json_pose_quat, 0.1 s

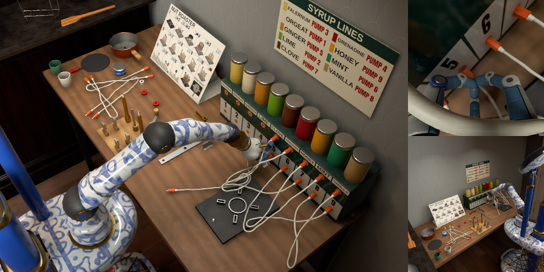R 745 -134 54, 57 -27 -77, -82 -25 -52, 1, tips 0 -7 130, 8 3 135, -10 2 135. Base. Camera -21 -772 1324, 38 53 -76, 81 -59 0
{"arm": {"position": [0.745, -0.134, 0.054], "rotation": [0.084, -0.722, 0.605, -0.325], "gripper": 0.001, "thumb": [0.000, -0.007, 0.130], "index": [0.008, 0.003, 0.135], "middle": [-0.010, 0.002, 0.135]}, "base": [0.000, 0.000, 0.000]}

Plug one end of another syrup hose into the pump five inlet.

{"arm": {"position": [0.754, -0.133, 0.054], "rotation": [0.090, -0.723, 0.603, -0.325], "gripper": 0.008, "thumb": [0.000, 0.002, 0.123], "index": [-0.016, -0.009, 0.113], "middle": [0.013, -0.007, 0.114]}}
